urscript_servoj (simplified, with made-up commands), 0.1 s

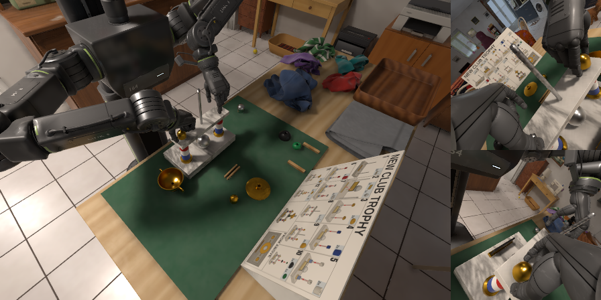R joints 102 49 -95 114 125 -63 -47, 402 -83 177, 0 0 -100, -27 96 0, 25, tips 12 13 104, 12 66 106, 5 36 61, -9 35 52, -19 33 47. L joints 137 36 -120 137 77 -59 90, 403 63 201, 0 0 -100, -97 25 0, 35, tips 13 -7 105, 12 -71 105, 5 -37 63, -8 -34 56, -18 -33 50. Torso joints 642. Base. Camera 777 -321 657, -39 47 -79, 74 67 3
right: servoj([1.7879, 0.8593, -1.6625, 1.9960, 2.1850, -1.1052, -0.8162])
right: rq_move(175)
right: set_thumb([0.012, 0.013, 0.104])
right: set_index([0.012, 0.066, 0.106])
right: set_middle([0.005, 0.036, 0.061])
right: set_ring([-0.009, 0.035, 0.052])
right: set_little([-0.019, 0.033, 0.047])
left: servoj([2.3985, 0.6197, -2.0963, 2.3888, 1.3409, -1.0223, 1.5770])
left: rq_move(145)
left: set_thumb([0.013, -0.007, 0.105])
left: set_index([0.012, -0.071, 0.105])
left: set_middle([0.005, -0.037, 0.063])
left: set_ring([-0.008, -0.034, 0.056])
left: set_little([-0.018, -0.033, 0.050])
set_torso([0.642])
set_base([0.000, 0.000, 0.0000])

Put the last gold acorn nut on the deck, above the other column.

right: set_index([0.012, 0.066, 0.105])
right: set_middle([0.005, 0.036, 0.062])
right: set_ring([-0.009, 0.034, 0.055])
right: set_little([-0.018, 0.033, 0.048])
left: set_thumb([0.012, -0.007, 0.105])
left: set_little([-0.018, -0.033, 0.051])
set_base([0.000, 0.000, 0.0001])
